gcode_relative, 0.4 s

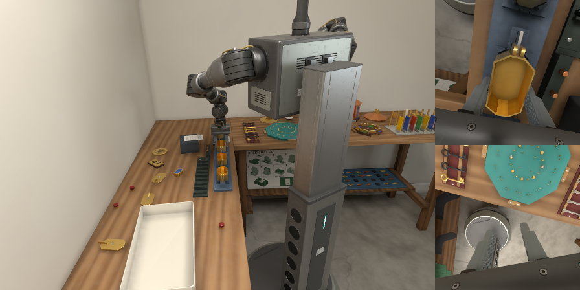R 440 -341 283, 0 0 -100, -1 -100 0, 40. L 534 86 57, -1 0 -100, 48 88 0, 51. Base. Camera -756 787 762, 80 -42 -43, -48 -88 -4

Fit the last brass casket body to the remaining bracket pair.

T2 G91 G1 X0.2 Y-0.1 Z-7.4 A0.0 B0.0 C0.0 S40.8
